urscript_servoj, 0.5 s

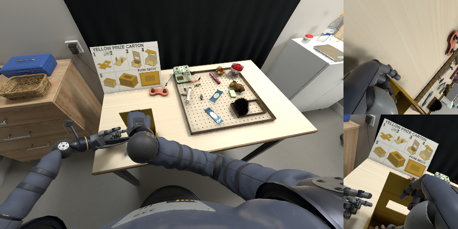R joints 26 -3 -65 125 -19 -103 65, 391 111 944, 22 28 -93, 97 -1 23, 34, tips 15 13 124, 15 80 125, 7 43 74, -10 41 65, -22 39 59. L joints -7 46 -13 103 102 -48 83, 453 189 840, 22 -97 13, -38 4 93, 53, tips 15 -1 124, 15 -93 126, 7 -44 74, -10 -40 66, -21 -39 59. Torso joints 690. Head -7 54. Camera 122 -9 1391, 58 -7 -81, -13 -99 0
servoj([0.4453, -0.0438, -1.1409, 2.1736, -0.3290, -1.7952, 1.1269]) # right
rq_move(165) # right
set_thumb([0.015, 0.013, 0.124]) # right
set_index([0.015, 0.080, 0.125]) # right
set_middle([0.007, 0.043, 0.074]) # right
set_ring([-0.010, 0.041, 0.065]) # right
set_little([-0.022, 0.039, 0.059]) # right
servoj([-0.1153, 0.8065, -0.2262, 1.7892, 1.7815, -0.8293, 1.4495]) # left
rq_move(114) # left
set_thumb([0.015, -0.001, 0.124]) # left
set_index([0.015, -0.093, 0.126]) # left
set_middle([0.007, -0.044, 0.074]) # left
set_ring([-0.010, -0.040, 0.066]) # left
set_little([-0.021, -0.039, 0.059]) # left
set_torso([0.690])
set_head([-0.1280, 0.9490])

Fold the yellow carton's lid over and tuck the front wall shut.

servoj([0.8362, -0.0320, -0.9381, 1.9059, 0.3057, -1.7294, 1.2591]) # right
rq_move(166) # right
set_thumb([0.015, 0.014, 0.124]) # right
set_ring([-0.010, 0.041, 0.066]) # right
set_little([-0.021, 0.039, 0.059]) # right
servoj([-0.0858, 0.7873, -0.2952, 1.8376, 1.6811, -0.7772, 1.5610]) # left
rq_move(115) # left
set_thumb([0.015, -0.001, 0.125]) # left
set_little([-0.021, -0.040, 0.059]) # left
